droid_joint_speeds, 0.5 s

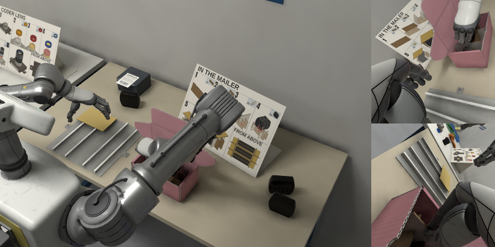R joints 102 35 -138 108 -39 -24 116, 552 8 84, 41 3 -91, 8 99 7, 0, tips 17 41 134, 18 55 135, 7 48 68, -11 46 60. L joints 26 72 -27 136 68 -63 16, 519 269 188, 0 0 -100, -70 71 0, 104, tips 8 18 128, 25 -121 130, 6 -120 131, -11 -121 127. Torso joints 800. Base. Camera -267 -675 1257, 61 40 -68, 53 -85 -1

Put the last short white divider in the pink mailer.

[-0.03, -0.01, 0.01, -0.02, -0.01, 0.00, -0.01, 1.00, 0.000, 0.000, 0.000, 0.000, 0.000, 0.000, 0.000, 0.000, 0.000, 0.000, 0.000, 0.000, 0.00, 0.00, 0.00, 0.00, 0.00, 0.00, 0.00, 0.00, 0.000, 0.000, 0.000, 0.000, 0.000, 0.000, 0.000, 0.000, 0.000, 0.000, 0.000, 0.000, 0.000, 0.000, 0.000, 0.000]
